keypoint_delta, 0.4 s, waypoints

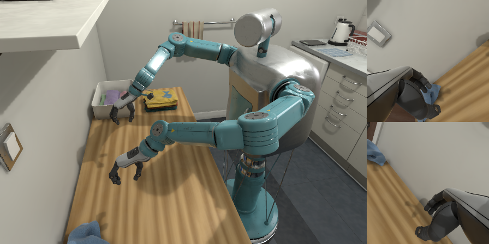R -273 584 870, -8 100 -4, -91 -9 -40, 42, tips 15 18 124, 21 75 125, 4 76 125. L -191 597 535, -16 99 -5, 94 17 30, 42, tips 16 -18 124, 21 -75 125, 4 -75 125. Base. Camera 772, 0 56 83, 100 0 0

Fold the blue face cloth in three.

R500501500t500500500i500501500m500500500 L510530420504501502496499498t500501500i500499500m500500500 B500499500
